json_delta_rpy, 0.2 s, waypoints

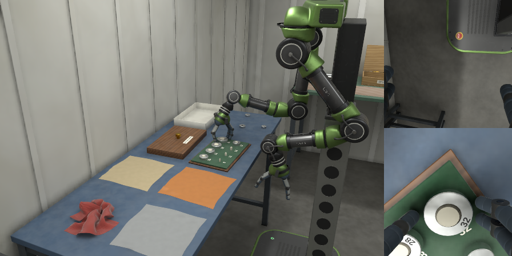R 461 -67 893, -2 -3 -100, -60 -80 3, 69, tips 0 -45 145, 12 41 147, -12 42 147. L 116 212 804, 19 -6 -98, -98 7 -20, 126, tips 0 75 145, 12 -74 147, -12 -74 147. Base. Camera -122 1648 1690, 38 -85 -38, -91 -40 -1

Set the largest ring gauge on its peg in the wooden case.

{"right": {"position": {"x": 0.0, "y": 0.1, "z": -0.1}, "grip": 0.56, "thumb": {"thumb_x": 0.0, "thumb_y": 0.1, "thumb_z": 0.0}, "index": {"index_x": 0.0, "index_y": 1.2, "index_z": 0.0}, "middle": {"middle_x": 0.0, "middle_y": 1.2, "middle_z": 0.0}}, "left": {"position": {"x": 0.2, "y": 0.1, "z": 0.0}}, "base": {"forward": 0.0, "left": 0.2, "turn_left": 0.0}}
